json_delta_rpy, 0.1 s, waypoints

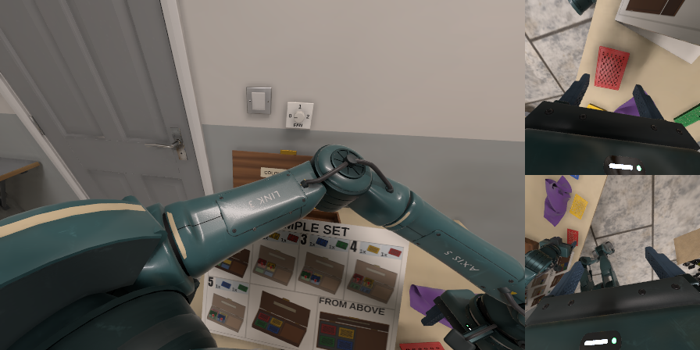R 332 -400 415, 0 0 -100, -34 -94 0, 110. L 405 -154 79, 0 0 -100, 75 67 0, 78. Base. Head 40 33. Camera 98 57 548, 64 54 -55, 64 -77 0

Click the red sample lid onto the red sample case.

{"right": {"position": {"x": -0.1, "y": 0.1, "z": 0.1}, "rotation": {"roll": -0.1, "pitch": 0.0, "yaw": 0.0}}, "left": {"position": {"x": 0.2, "y": -1.3, "z": -6.6}, "rotation": {"roll": -0.2, "pitch": -0.2, "yaw": 0.0}}, "base": {"forward": 0.1, "left": -0.4, "turn_left": 0.0}, "head": {"pan": -0.1, "tilt": -0.1}}
